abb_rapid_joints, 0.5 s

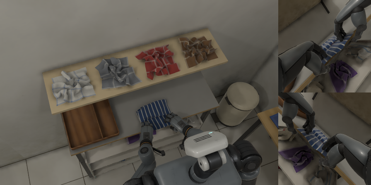R joints -32 9 -27 118 -1 -24 -3, 429 -120 5, 40 14 -90, 85 30 43, 33, tips 17 22 123, 26 71 124, 6 73 125, -15 71 121. L joints -8 29 -55 107 -47 -36 70, 429 11 5, 39 -15 -91, -85 32 -42, 32, tips 17 -23 123, 26 -71 124, 6 -73 125, -15 -71 121. Torso joints 646. Base. Camera -73 291 1501, 44 -19 -88, -34 -94 3
T_ROB_R: MoveAbsJ [-32.5,9.0,-26.6,118.5,-1.5,-23.7,-2.9], vmax, fine, tool0;
T_ROB_R: g_MoveTo 33.5;
T_ROB_R: Set_thumb [16.8,22.4,123.1];
T_ROB_R: Set_index [25.8,71.3,124.5];
T_ROB_R: Set_middle [5.6,73.4,125.1];
T_ROB_R: Set_ring [-14.7,71.2,120.9];
T_ROB_L: MoveAbsJ [-8.1,29.3,-54.5,106.8,-47.4,-35.5,69.9], vmax, fine, tool0;
T_ROB_L: g_MoveTo 32.3;
T_ROB_L: Set_thumb [17.0,-22.9,123.2];
T_ROB_L: Set_index [25.7,-70.8,124.5];
T_ROB_L: Set_middle [5.6,-72.7,124.6];
T_ROB_L: Set_ring [-14.8,-71.3,120.8];
Set_torso [645.8];
Set_base [0.0,0.0,0.0];

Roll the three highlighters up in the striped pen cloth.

T_ROB_R: MoveAbsJ [-32.8,10.7,-26.6,118.3,0.5,-20.0,-3.1], vmax, fine, tool0;
T_ROB_R: g_MoveTo 30.8;
T_ROB_R: Set_thumb [16.9,22.2,123.1];
T_ROB_R: Set_index [25.8,70.7,124.4];
T_ROB_R: Set_middle [5.6,67.6,123.0];
T_ROB_R: Set_ring [-15.0,71.6,120.9];
T_ROB_L: MoveAbsJ [-10.5,28.0,-52.7,105.2,-54.6,-32.3,74.5], vmax, fine, tool0;
T_ROB_L: g_MoveTo 30.3;
T_ROB_L: Set_thumb [17.1,-22.8,123.2];
T_ROB_L: Set_index [25.6,-70.8,124.5];
T_ROB_L: Set_middle [5.6,-68.1,123.9];
T_ROB_L: Set_ring [-15.0,-72.0,120.7];
Set_base [0.1,0.0,0.0];
